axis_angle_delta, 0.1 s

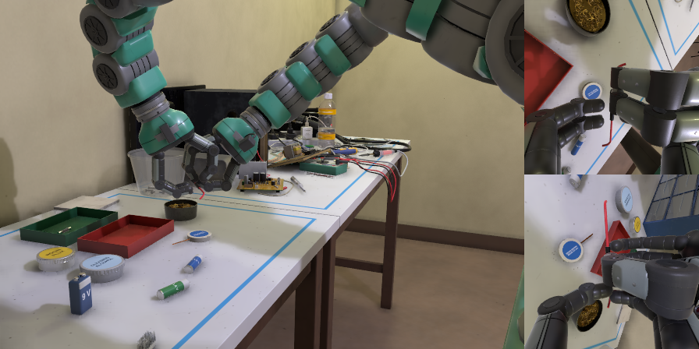R 709 -77 97, 49 58 -65, 42 50 76, 0, tips 0 -7 129, 12 5 130, -12 5 130. L 677 -55 96, -30 -36 -88, -57 -68 47, 17, tips 0 18 130, 12 -16 130, -12 -17 131. Camera 129 633 312, 50 -84 -22, -86 -52 1

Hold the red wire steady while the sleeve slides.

right position: 0.0 0.0 0.0; gripper: 0.0; thumb: 0.0 0.7 -0.5; index: 0.0 -0.5 -0.3; middle: 0.0 -0.6 -0.4
left position: 0.2 0.5 0.9; thumb: 0.0 0.1 0.0; index: 0.0 0.0 0.0; middle: 0.0 0.0 0.0
